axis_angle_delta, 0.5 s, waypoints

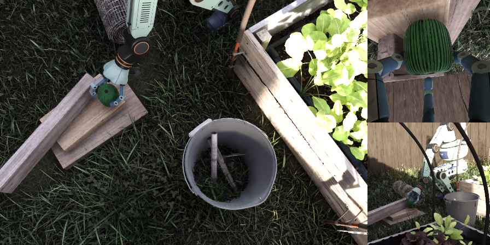R 609 202 157, 73 8 -68, 33 82 46, 68, tips 0 -48 147, 40 24 146, -27 15 144. Camera 591 717 1222, -16 -24 -96, -85 53 0

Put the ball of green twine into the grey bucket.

position: -3.3 0.1 9.0; rotation: -0.29 -0.06 0.96 11.5; gripper: 4.9; thumb: 0.0 1.5 -0.2; index: -1.3 -1.7 -0.4; middle: 0.4 -0.2 -0.1
